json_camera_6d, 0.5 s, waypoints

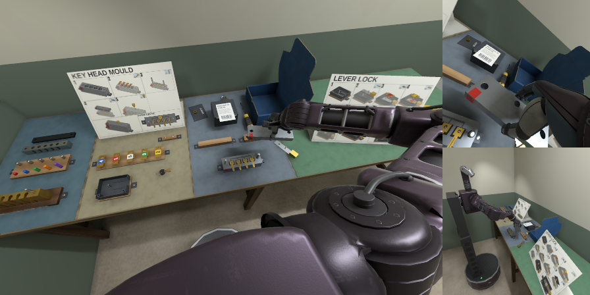R 190 -58 640, -5 59 81, 5 -81 59, 48, tips 13 12 105, 19 73 105, 6 73 106, -9 36 47, -18 35 43. Base. Head -21 58. Camera 678, 0 -53 -85
{"arm": {"position": [0.190, -0.058, 0.640], "rotation": [-0.998, -0.069, -0.012, 0.049, -0.805, 0.591], "gripper": 0.048, "thumb": [0.013, 0.012, 0.105], "index": [0.019, 0.073, 0.105], "middle": [0.006, 0.073, 0.106], "ring": [-0.009, 0.036, 0.047], "little": [-0.018, 0.035, 0.043]}, "base": [0.000, 0.000, 0.000], "head": [-0.373, 1.010]}

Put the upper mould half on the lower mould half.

{"arm": {"position": [0.104, -0.032, 0.692], "rotation": [-0.982, 0.104, -0.160, -0.180, -0.786, 0.591], "gripper": 0.033, "thumb": [0.017, 0.049, 0.092], "index": [0.018, 0.053, 0.103], "middle": [0.006, 0.053, 0.101], "ring": [-0.009, 0.036, 0.046], "little": [-0.018, 0.035, 0.043]}, "base": [0.000, 0.000, 0.000], "head": [-0.372, 1.007]}
